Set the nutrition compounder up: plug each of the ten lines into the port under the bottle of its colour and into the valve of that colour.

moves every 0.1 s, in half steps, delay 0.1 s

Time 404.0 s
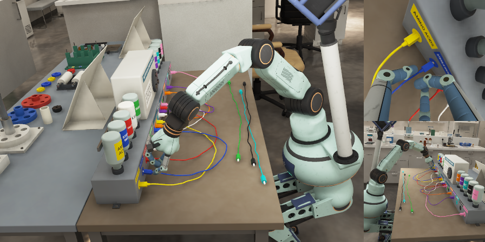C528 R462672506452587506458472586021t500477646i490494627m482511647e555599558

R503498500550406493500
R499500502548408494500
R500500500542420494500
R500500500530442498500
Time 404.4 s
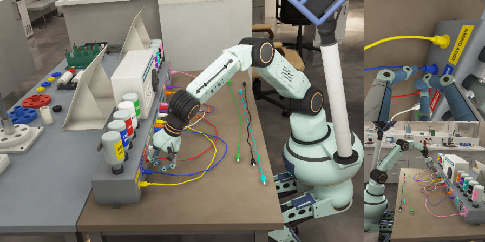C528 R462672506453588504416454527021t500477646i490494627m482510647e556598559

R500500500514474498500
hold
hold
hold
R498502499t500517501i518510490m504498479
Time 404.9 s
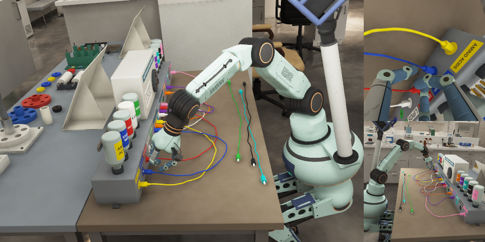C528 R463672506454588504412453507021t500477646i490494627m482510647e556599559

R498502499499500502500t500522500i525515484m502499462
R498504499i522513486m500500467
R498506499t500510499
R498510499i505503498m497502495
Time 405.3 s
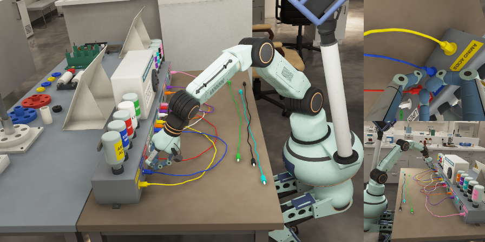C528 R462672505453588504412453507006t500497647i512507611m486508611e556599559

R498510499t500503500i504502498
Rt500501500m499501499
R497500500t500499501
R494500501t500499500
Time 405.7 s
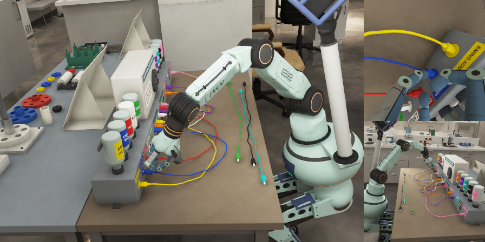C528 R462674505453588504412453507009t500500647i516509608m484510609e555599558

R493500502t500500499
R493498502
R492498504
R490498503
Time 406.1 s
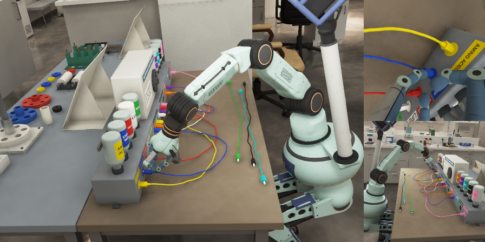C528 R461673505453588504412453507010t500499647i517510608m483510608e555600558

R489496504t500503499
R485494503
R483494502
R482496501t500508496
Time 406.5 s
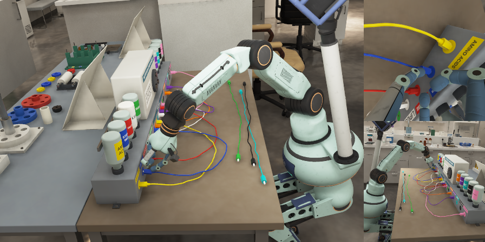C528 R459672506453588504412453507015t500492650i517510608m483510608e554600558

R483498502
R483500502t500515493
R480502503t500517492
R479504501t500519491
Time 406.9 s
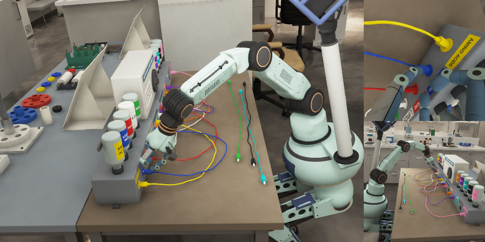C528 R458671506454589504412454507017t500488652i517510608m483510608e553601558

R479504501t500519491
Rt500520490
R479504501t500521489
Rt500523489
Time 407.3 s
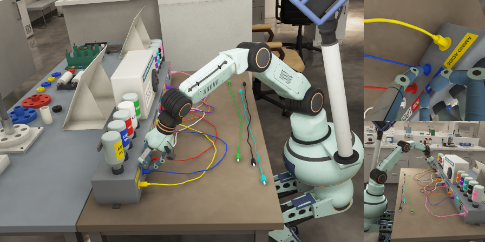C528 R457671506455589504411454507017t500489652i517510608m483510608e552602557

R480504503t500524487
Rt500526486
R479506501t500524487
Rt500525486
R482510501t500527485
R502516501t500531482
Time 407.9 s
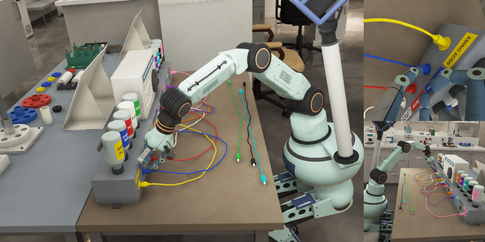C528 R457670506455589504411455507017t500488652i517510608m483510608e552603557

R521518499t500529482
R520502497t500528480
R510482500t500518485
R506486499t500493506
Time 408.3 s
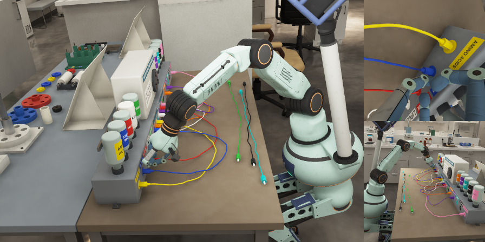C528 R461672506453588504412453507022t500519633i517510608m483510608e554599559

Rt500487511
R500498500t500487510
Rt500488507
hold
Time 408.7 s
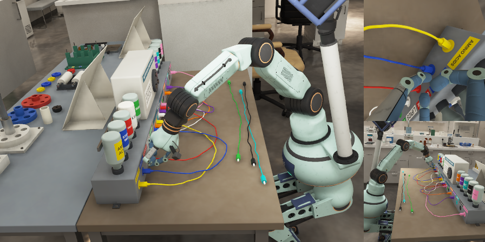C528 R461670506453588504412453507014t500507643i517510608m483510608e555599559

hold
Rt500499498i491495503m509494503
Rt500487502
Rt500482503i491495503m509495503
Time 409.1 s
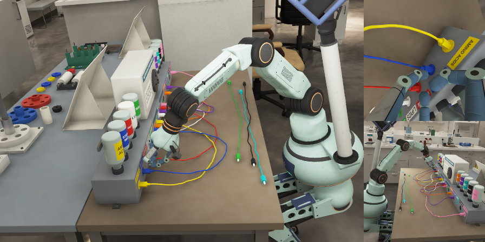C528 R461670506453588504412453507004t500500645i513507611m487507611e556598559

Rt500483503i490494502m510495502
Rt500489500i490494502m510495502
Rt500495499i490495501m508496503
Rt500500498i489496501m507499504
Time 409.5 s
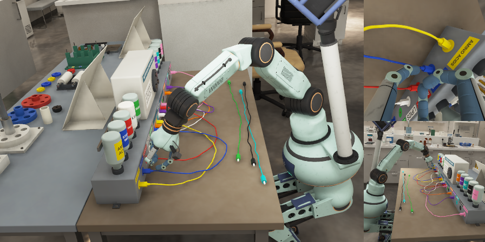C528 R461670506453588504412453507007t500480648i507502618m492501619e556598559

Rt500503497i488496501m506501505
Rt500504496i488496501m505501505
Rt500504496i489496500m504502505
Rt500504496i489496500m503503506
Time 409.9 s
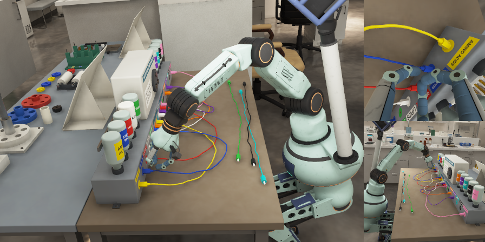C528 R461670506453588504412453507003t500483644i503500628m491500628e556598559

Rt500503497i489495499m502504506
R501498498i488495496m501504506
R506486499497500500500t500502499m500504506
R514472501497498500500m499502506
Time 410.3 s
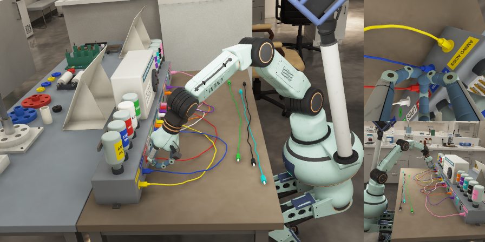C528 R462670506453588503412453507006t500486641i495495630m489506638e556598559

R533468510495492496500t500501500m497502506
R548474516494488491500m495503506
R563480526494482485500
R574490532492478481500
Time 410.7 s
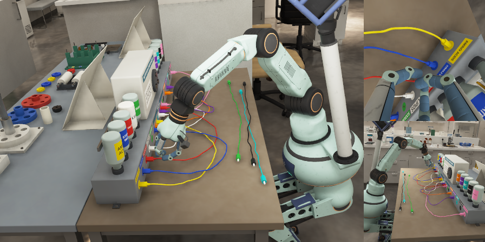C528 R470664508457590497410457503011t500487641i490494627m485509646e561592564

R580496536487474480500
R582500538483474479500
R587502541480474480500t500499501
R590504541478474483500
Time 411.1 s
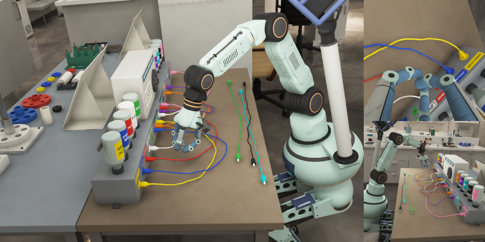C528 R488663515471594480406469489012t500487641i490494627m484509647e571582576

R591506542475476486500t500499501
R596508543473480489500
R599510545474484495500
R599510545476488499500t500499501
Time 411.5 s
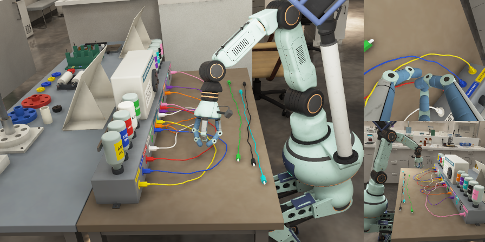C528 R509665523483589458406473479013t500486642i490494627m484509647e585575589

R596512543479492501500
R591516539482496504500t500499501
R578520532489498501500t500499501
R565526527494498498500t500499501
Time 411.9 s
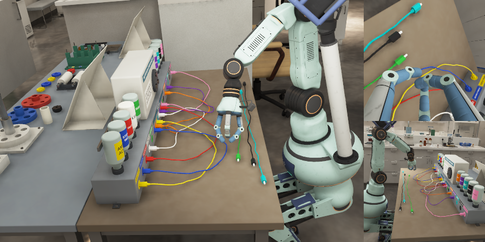C528 R527667531484582445408468479013t500485643i490494627m484509647e604572598

R539536518499498494500t500499501
R517540508503500490500t500499501
R504528501t500498501
R500510500t500498501
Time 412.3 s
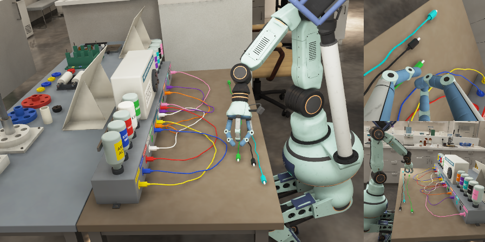C528 R536675535487582444406471479014t500484645i490494627m484509647e609572599

Rt500497502
hold
R500502497
R499510489500494500500
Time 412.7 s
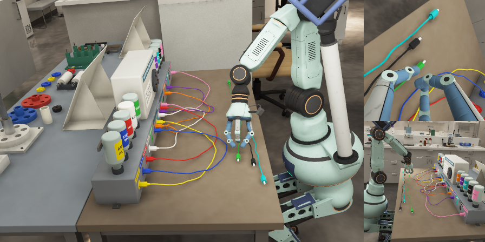C528 R536675535488582444406472479017t500481647i490494627m484509647e607572598

R495518481500488500500
R493528482500488500500
R499532489500490500500
R501528496
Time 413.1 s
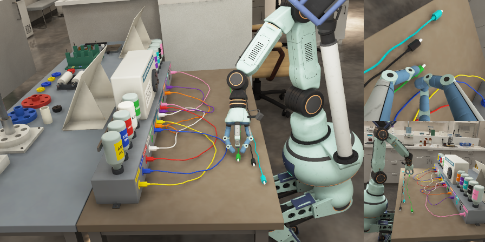C528 R536680531492582443408472472017t500481647i490494627m484509647e601572596

R500520500
R500510500
hold
hold
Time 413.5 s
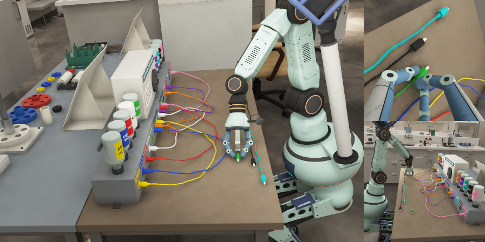C528 R536683531492582443409472471017t500481647i490494627m484509647e597573594

hold
Rt500511500m511494499
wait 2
Rt500510497m511492496
Rt500514495m514488493
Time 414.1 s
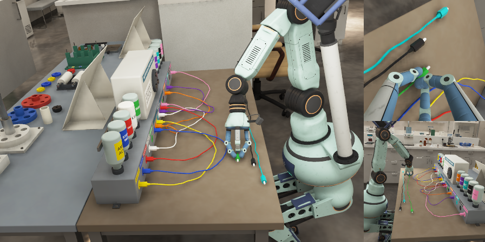C528 R536683531492582443409472471008t500487648i490494627m490508648e597573595

Rt500517493
Rt500518491
Rt500518489
Rt500516488
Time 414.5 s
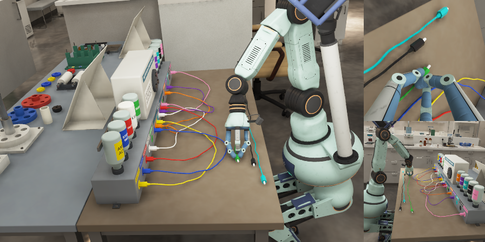C528 R536683531492582443409472471005t500493648i490495627m492511649e597573595

hold
hold
hold
R500488500499500504500
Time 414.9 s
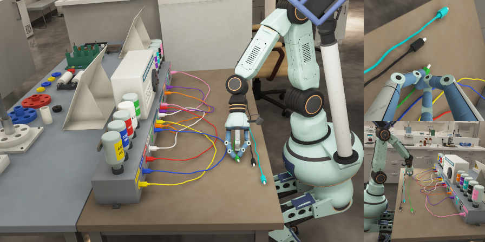C528 R536683531492582443409472471005t500494645i490495626m494513649e597573594

R500474500498500506500
R498462503498506506500
R488454506499514504500
R473458512500522500500
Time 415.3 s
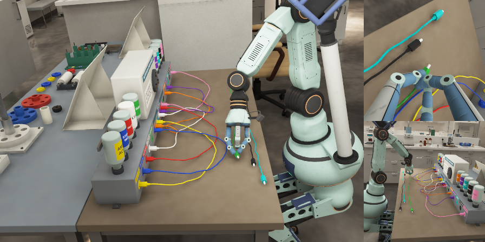C528 R535678531489581443409468473005t500494645i489495626m494513649e602572597

R458466518504530495500
R451478521504534491500
R453486522504534491500
R454492520506534489500
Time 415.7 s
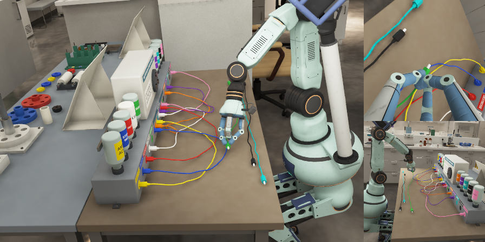C528 R529671534480582447405470489005t500494645i489495626m494513649e606572598

R455494519506536489500
R458496518504536491500
R461496518503536492500
R462496516503536492500
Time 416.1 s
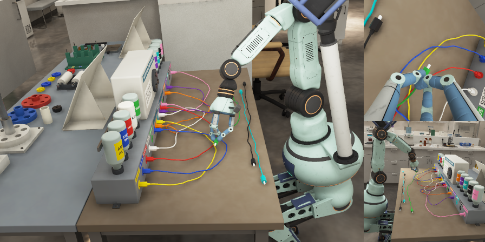C528 R517670540474586457404479516005t500494645i489495626m494513649e603572596

R461496515503536492500
R462498516502536494500
R461500518501538496500
R462498516502536497500
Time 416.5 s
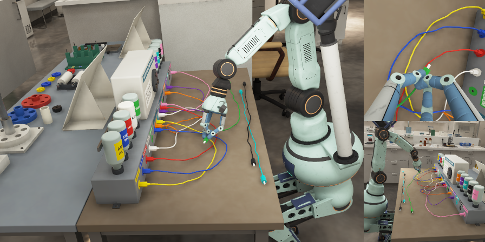C528 R509669544469589467410484541005t500494645i489495626m494513649e599572595

R462500516502536497500
R462500516498538499500
R462500516497538500500
R462500516499538502500
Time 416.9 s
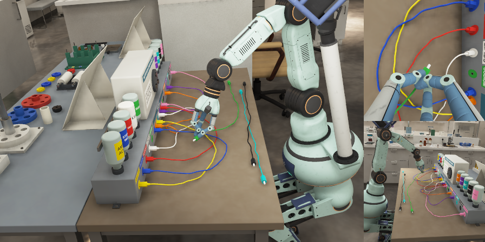C528 R501669548463590476424486564005t500494645i489495626m494513649e594573593

R462500516499538502500
R461500518498536503500
R459500517496536505500
R458502516494536505500
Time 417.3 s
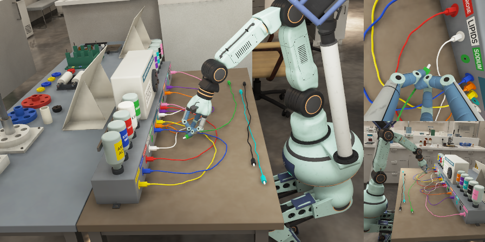C528 R493669551458589485442486580005t500494645i489495626m494513649e590574591

R457504517494536505500
R453504519495536506500
R448506518494536508500
R445512516494534508500
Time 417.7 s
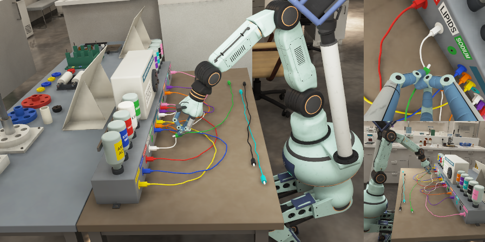C528 R482669556451587495469488594005t500494645i489495626m494513649e584576589

R443516515494530508500
R447518510495522506500
R458518506499512504500
R475512503502506501500
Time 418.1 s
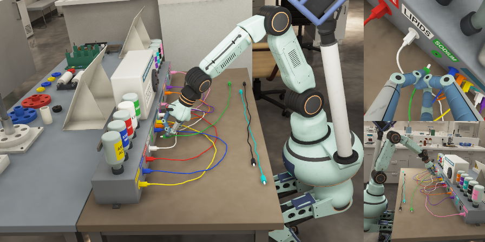C528 R471672559447585502490491599005t500494645i489495626m494513649e575579586

hold
hold
hold
hold
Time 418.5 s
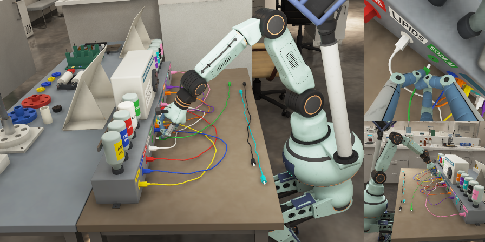C528 R467674560446584505494490599005t500494645i489495626m494513649e572581584

R496500499
R491498498500502500500
R490500500
R491500498498502499500
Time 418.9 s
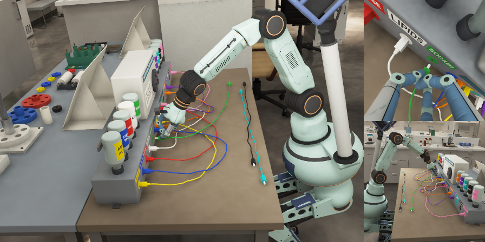C528 R466674560446584505495490599005t500494645i489495626m494513649e571581584

R490500500498504499500
R490498500
R490498500
R493500500
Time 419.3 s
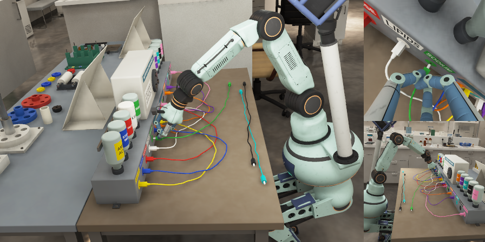C528 R464674560447585506496491600005t500494645i489495626m494513649e570582584

R496504499501500508500
R499506502502498514500
R500502503500492503500
R495496506500488487500
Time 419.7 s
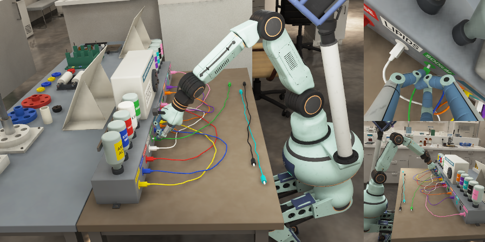C528 R463674560442582506496490599005t500494645i489495626m494513649e570582584

R490492503499498482500
R492494497499510482500
R495500494501518496500
R499504494501516511500
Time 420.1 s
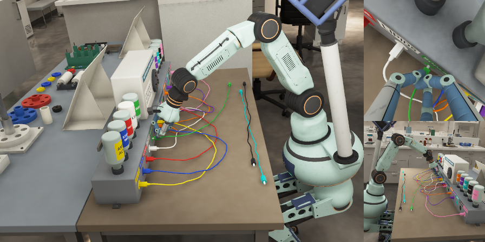C528 R462673560453588505496492600005t500494645i489495626m494513649e567584583

R500504497501504516500
R499504502500490510500
R495500504500490503500
R490498503500496497500
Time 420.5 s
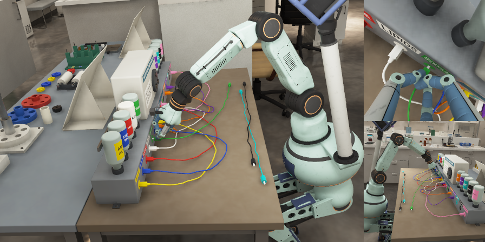C528 R462674560446584506497491600005t500494645i489495626m494513649e568583583

R490498500499500494500
R490498500499500494500
hold
R494502501500500503500
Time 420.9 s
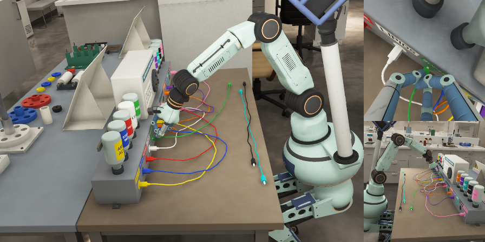C528 R461673560449586506496491600005t500494645i489495626m494513649e567584583

R499504502
R500502500
R500502500
hold
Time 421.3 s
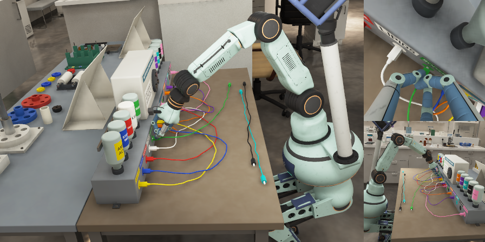C528 R461674560448585506497491600005t500494645i489495626m494513649e567583583

hold
hold
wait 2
Rt500482501m493504501
Rt500487497m489507500
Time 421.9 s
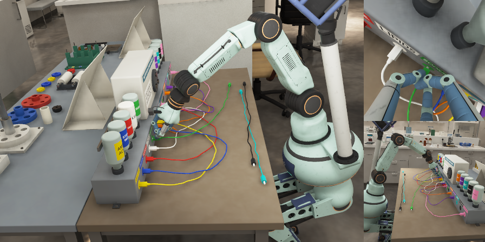C528 R461674560448585506497491600005t500494645i489495626m494513649e567583583

Rt500486497
Rt500489500m492504500
Rt500494503m497496499
Rt500499504m499493499
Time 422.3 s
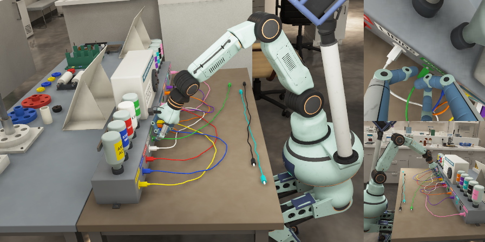C528 R461674560448585506497491600024t500476643i490494627m483519649e567583583

Rm499494498
hold
Rm500498499
hold
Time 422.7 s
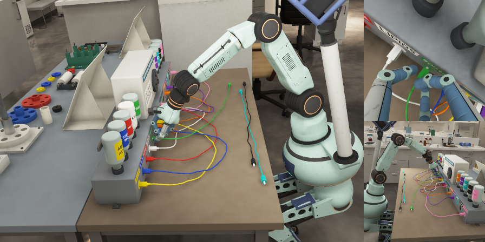C528 R461674560448585506497491600021t500477647i490494627m482512647e567583583

Rm500498500
Rm500498500
R503500500m500497500
R511496499503496500500
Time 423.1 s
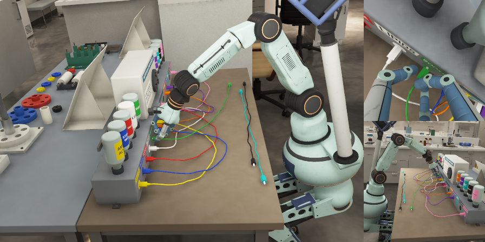C528 R461674560448585506497491600021t500477647i490494627m482511647e567583583

R521490499507486500500
R524490501520464497500m500499500
R522492501533440493500m500501500
R514494501544422491500
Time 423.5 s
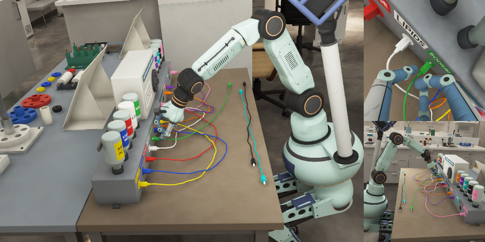C528 R465672560448585505478481596020t500477647i490494627m482509647e571582584

R510496500549414492500m500502500
R504498501550410491500
R500500500550408491500
R497500500546416492500
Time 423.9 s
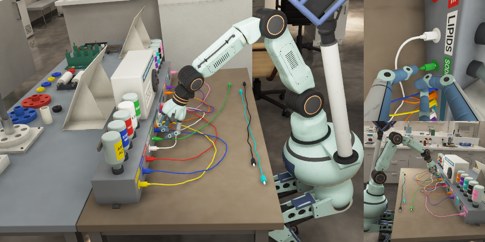C528 R467671560451587503426457551021t500477647i490494627m482511647e572581585

R500500500538432494500
R500500500522460497500
R500500500508486499500
R500500500
